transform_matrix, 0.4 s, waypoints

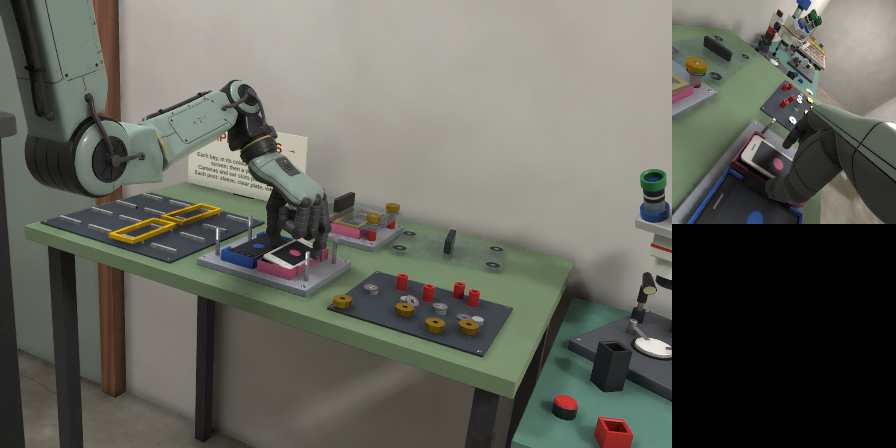R 493 -178 47, 0 -2 -100, -16 -99 2, 37, tips 20 17 149, 19 94 150, 8 53 84, -14 50 74. Camera -491 -542 431, 91 27 -31, 31 -95 8
matrix: 0.988 -0.156 0.005 0.493 -0.156 -0.988 -0.021 -0.178 0.008 0.020 -1.000 0.047; gripper: 0.037; thumb: 0.020 0.017 0.149; index: 0.019 0.094 0.150; middle: 0.008 0.053 0.084; ring: -0.014 0.050 0.074

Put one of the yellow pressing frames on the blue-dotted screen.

matrix: 1.000 -0.004 0.008 0.493 -0.004 -1.000 -0.020 -0.165 0.008 0.020 -1.000 0.078; gripper: 0.038; thumb: 0.020 0.016 0.149; index: 0.019 0.096 0.150; middle: 0.008 0.052 0.088; ring: -0.014 0.049 0.078
